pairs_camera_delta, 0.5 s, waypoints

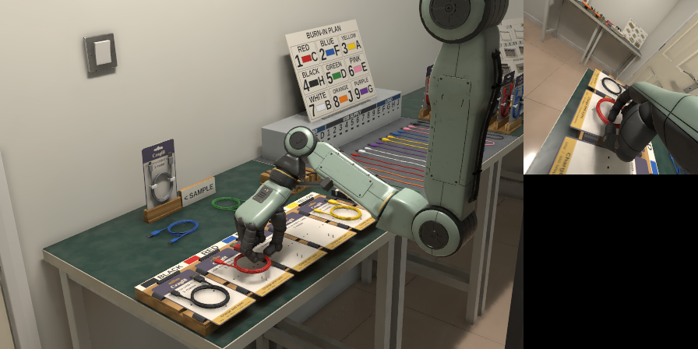R 0 182 1303, 0 94 34, -81 20 -55, 0, tips 23 44 128, 27 66 131, 8 54 76, -13 51 67. Base. Camera 679, -4 -93 -37

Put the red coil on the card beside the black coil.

position x=-2 y=+6 z=+4 rotation rx=-0.2 ry=+0.1 rz=+0.2 grip=+1 thumb thumb_x=+2 thumb_y=+9 thumb_z=-4 index index_x=+1 index_y=-10 index_z=-6 middle middle_x=+0 middle_y=-1 middle_z=+1 ring ring_x=+0 ring_y=+0 ring_z=+0 | base forward=+0 left=+0 turn_left=+0.0
